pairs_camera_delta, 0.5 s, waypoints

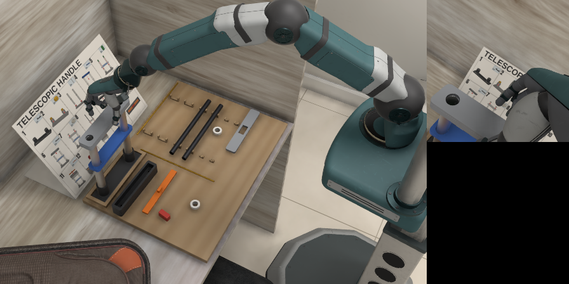R -293 -69 1513, -10 77 63, -90 -35 27, 38, tips 15 10 124, 15 83 126, 6 43 74. Base. Camera 1456, 1 -62 -79

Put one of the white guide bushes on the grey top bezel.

position x=+1 y=-8 z=-9 rotation rx=-0.1 ry=+0.0 rz=-0.1 grip=+1 thumb thumb_x=+0 thumb_y=-1 thumb_z=+0 index index_x=+0 index_y=+1 index_z=+0 middle middle_x=+0 middle_y=+0 middle_z=-1 | base forward=+0 left=+0 turn_left=+0.0
